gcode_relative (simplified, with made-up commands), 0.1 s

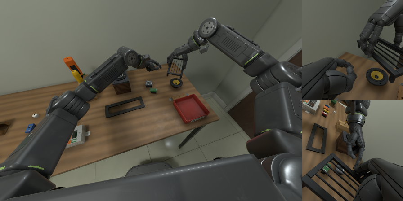R 590 -228 192, 0 0 -100, 43 90 0, 74, tips 13 -3 105, 17 83 105, 3 83 105, -11 83 102, -24 79 90. L 589 -116 154, -25 -52 -82, -90 43 0, 0, tips 27 -66 79, 24 -93 102, 5 -34 54, -8 -32 49, -19 -32 46. Base. Camera 128 -13 522, 59 -9 -80, -15 -99 0

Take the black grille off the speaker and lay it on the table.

T1 G91 G1 X0.0 Y0.0 Z0.0 A0.0 B0.0 C0.0 S59.0
M100 (base) 0.3 2.0 -1.0
